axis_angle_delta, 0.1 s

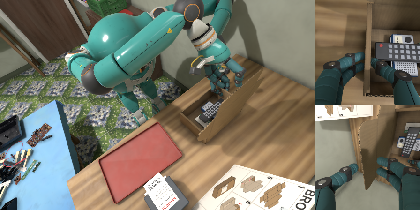R 624 80 1150, 51 25 -82, -85 0 -53, 35, tips 0 -26 145, 12 26 146, -12 25 146. L 529 236 883, 57 0 -82, 0 -100 0, 8, tips 0 13 146, 12 -13 147, -12 -12 147. Base. Camera 778 -247 1523, -53 25 -81, 61 78 -16

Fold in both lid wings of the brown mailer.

right position: 0.0 0.0 0.0; rotation: 0.01 -0.96 -0.29 0.4; gripper: 3.6; thumb: 0.0 -0.1 0.0; index: 0.0 0.1 0.0; middle: 0.0 0.1 0.0
left position: 0.0 0.0 0.0; gripper: 0.5; thumb: 0.0 -0.1 -0.1; index: 0.0 0.6 -0.1; middle: 0.0 -0.1 -0.1
base: 0.0 0.0 0.0
